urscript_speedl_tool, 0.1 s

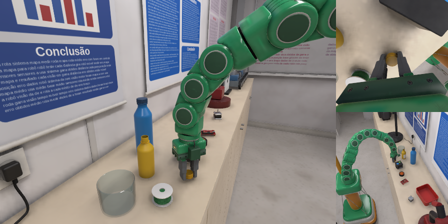R 62 383 507, 1 100 0, 94 -1 35, 29. Camera 404, 0 32 95, 100 1 0

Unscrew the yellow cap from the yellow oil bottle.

speedl(in_tool([-0.004, 0.009, 0.018, 0.00, 0.00, 0.00]), a=5)
rq_move(254)
